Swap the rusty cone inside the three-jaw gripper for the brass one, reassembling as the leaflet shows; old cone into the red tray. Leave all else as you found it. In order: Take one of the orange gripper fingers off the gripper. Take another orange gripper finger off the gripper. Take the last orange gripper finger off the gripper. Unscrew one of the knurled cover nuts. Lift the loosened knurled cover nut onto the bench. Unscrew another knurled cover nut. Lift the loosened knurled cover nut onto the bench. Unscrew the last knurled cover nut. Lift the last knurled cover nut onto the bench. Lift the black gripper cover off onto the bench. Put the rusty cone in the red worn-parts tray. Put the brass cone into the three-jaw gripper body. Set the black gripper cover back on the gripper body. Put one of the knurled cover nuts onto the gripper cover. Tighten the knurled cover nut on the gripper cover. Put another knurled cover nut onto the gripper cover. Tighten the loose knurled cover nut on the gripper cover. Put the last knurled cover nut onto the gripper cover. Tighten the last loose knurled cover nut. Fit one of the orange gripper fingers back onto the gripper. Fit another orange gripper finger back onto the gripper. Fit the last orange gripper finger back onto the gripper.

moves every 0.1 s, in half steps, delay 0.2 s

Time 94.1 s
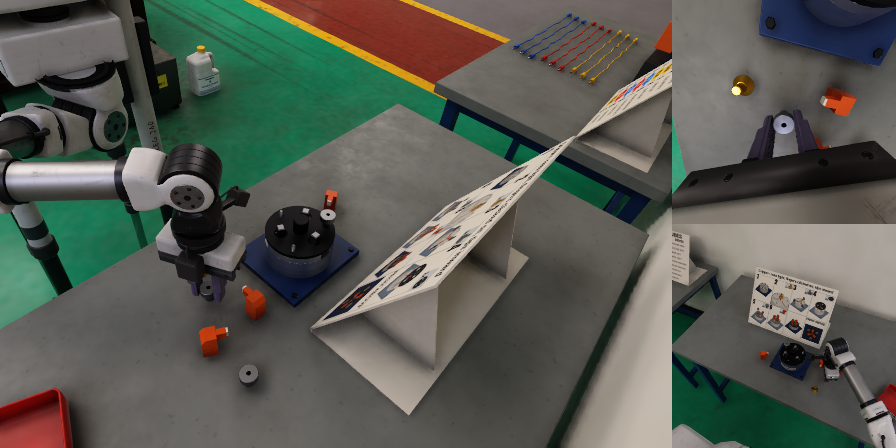C545 R465648353500600500595500470026e376598356

R500510500500500500513
hold
hold
hold
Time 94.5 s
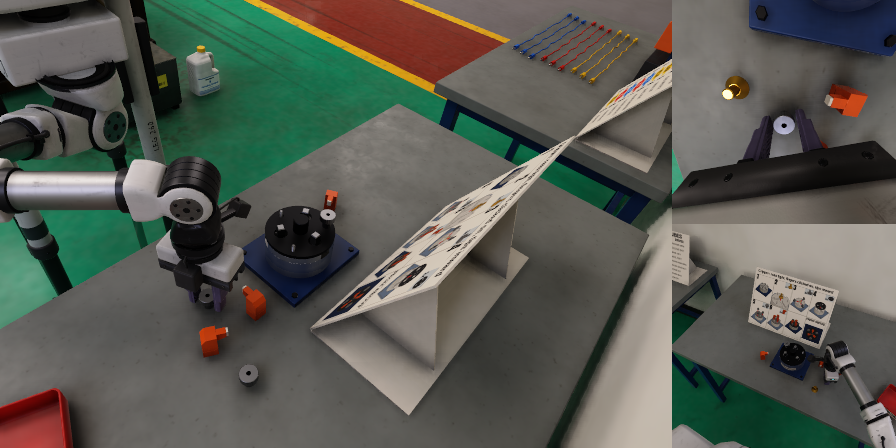C545 R465651352500600500594500467040e375599355

hold
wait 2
R500486500
R500472500
R502452501500504500500
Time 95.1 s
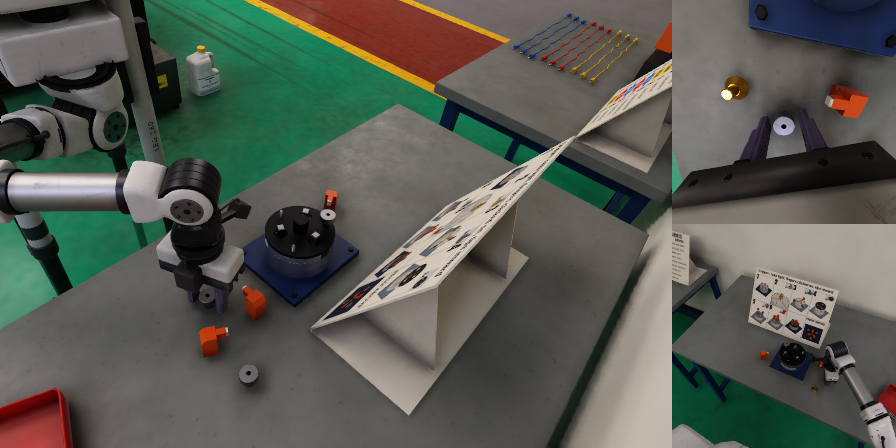C545 R465651352500600500595500467039e375600355

R508440506500510500500
R521444517500530500500
R535458527500550500500e537474504
R547468534500568500500e549484498
